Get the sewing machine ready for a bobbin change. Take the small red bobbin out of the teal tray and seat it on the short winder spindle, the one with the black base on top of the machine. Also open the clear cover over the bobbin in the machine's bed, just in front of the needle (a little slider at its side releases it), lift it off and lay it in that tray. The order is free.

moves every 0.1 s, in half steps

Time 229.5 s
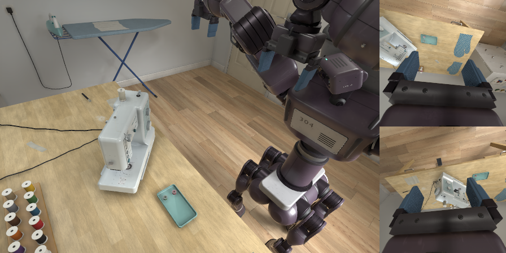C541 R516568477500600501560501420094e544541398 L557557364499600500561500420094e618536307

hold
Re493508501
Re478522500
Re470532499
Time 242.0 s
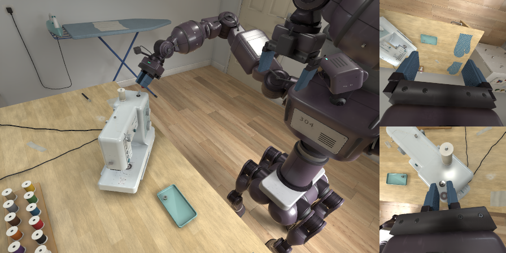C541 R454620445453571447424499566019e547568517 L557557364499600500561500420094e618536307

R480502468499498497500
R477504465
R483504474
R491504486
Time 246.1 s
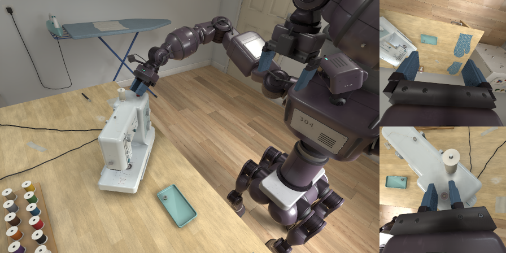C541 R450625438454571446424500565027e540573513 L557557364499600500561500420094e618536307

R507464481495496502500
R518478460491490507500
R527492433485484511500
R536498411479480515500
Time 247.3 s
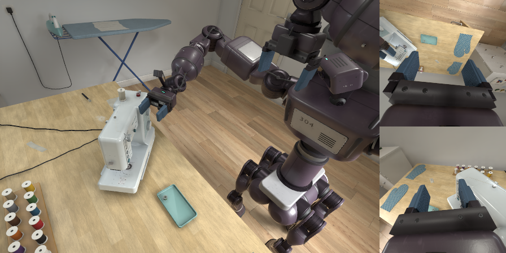C541 R472618390455517412411502546063e530582507 L557557364499600500561500420094e618536307

R525500443467516513500
R515502452468522509500
R504516467474528505500
R496522479480532503500
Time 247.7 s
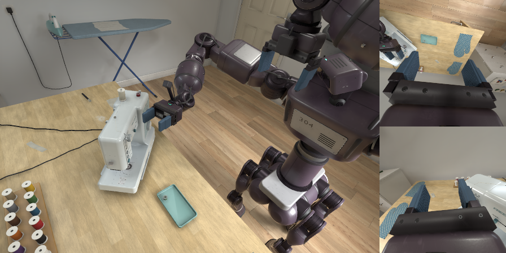C541 R475619381440497420420507560063e522588499 L558557364499600500561500420094e618537307

R489532489486536499500
R487540495489538496500
R484548502491538494500
R484552507494538493500
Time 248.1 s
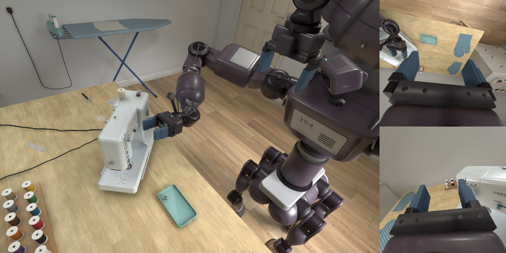C541 R472628381421494439439514578063e516596490 L557557364499600500561500420094e618537307

R485556511499538491500
R488562514502538490500
R491566518504538489500
R494568519507536488500
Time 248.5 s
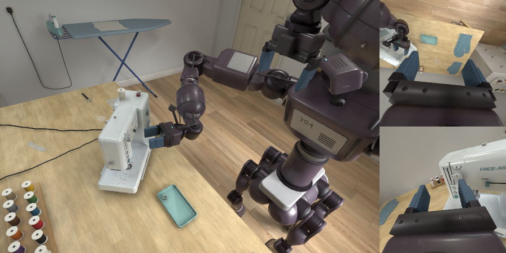C541 R470641384407501463463515592063e512605483 L557557364499600500561500420094e618537307

R496568520510536487500e488534461
R500570522510536485500e490534460
R506570524510534485500e491534462
R509572525513534484500
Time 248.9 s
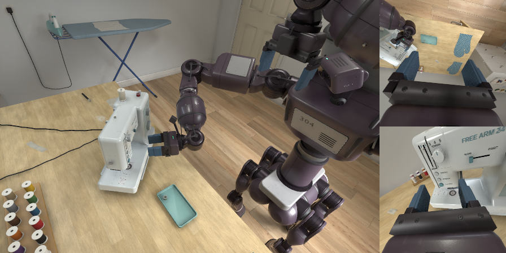C541 R470655389402513487488510599063e510612475 L558557364499600500561500420094e618536307

R508566523515530484500
R510558519512526486500
R510544517509520488500
R508530512507514494500
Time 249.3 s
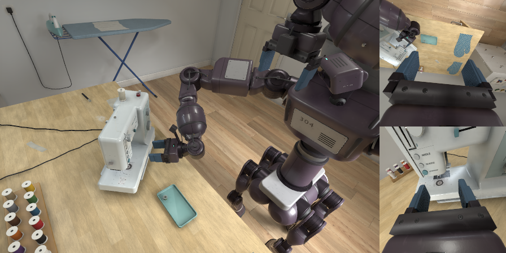C541 R472666393403522505506502600063e509619470 L558557364499600500561500420094e618536307

R502516505503508497500
hold
hold
hold
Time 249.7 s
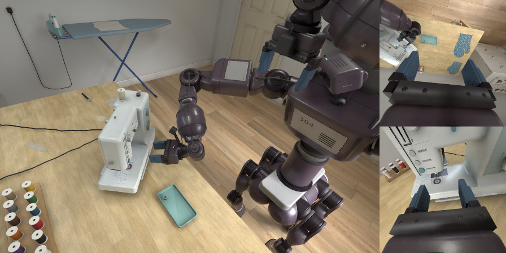C541 R473668393403523508508501600063e509621469 L558557364499600500561500420094e618536307

hold
R482512508
R464522516503500499500
R445534525
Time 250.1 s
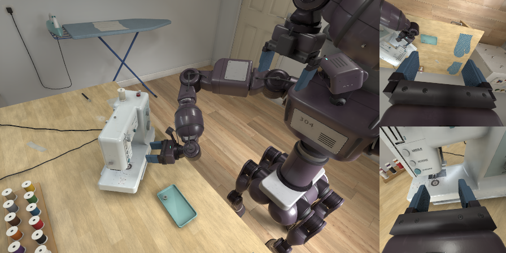C541 R468671395403523508508499600063e509621469 L557557364499600500561500420094e618536307

R438538527503498499500
R438538527
R444530523502498501500
R455522516
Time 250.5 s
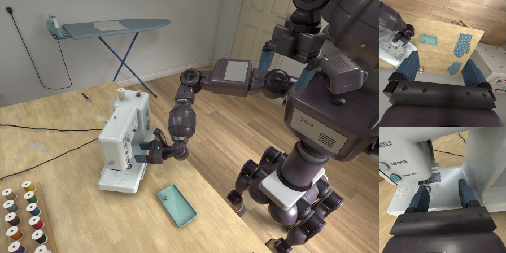C541 R455678400403523508507498600063e510622471 L557557364499600500561500420094e618536307

R463512511
R467508506
R468506504e497494492
R469504503e497494490
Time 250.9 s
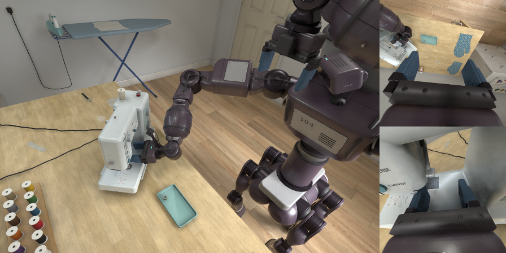C541 R448680402403523507507498600063e510623471 L557557364499600500561500420094e618536307

R471502503
R484504502
R495508502
hold
